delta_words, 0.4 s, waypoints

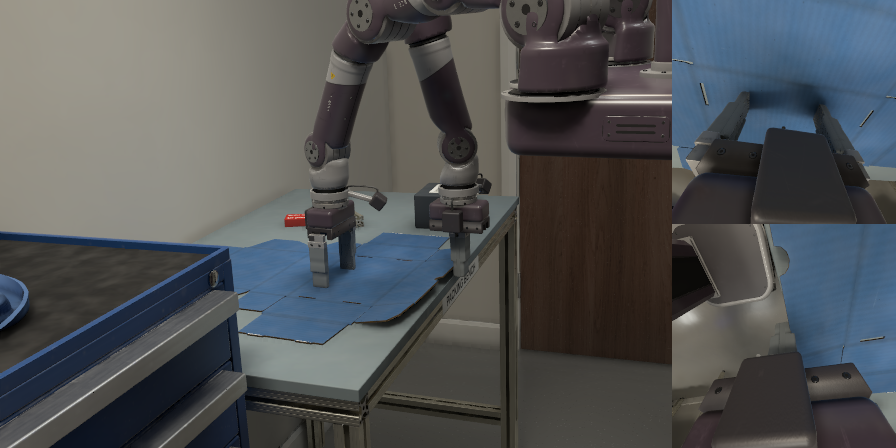R 193 477 1412, 1 100 0, -89 1 45, 0. L -32 471 1421, -1 100 0, 46 0 89, 94. Base. Camera 1266, -2 26 97, 100 6 0

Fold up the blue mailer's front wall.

R left 15 up 30 away 5 cw 1 open 1 L right 3 down 10 near 3 cw 1 open 1 B501501499
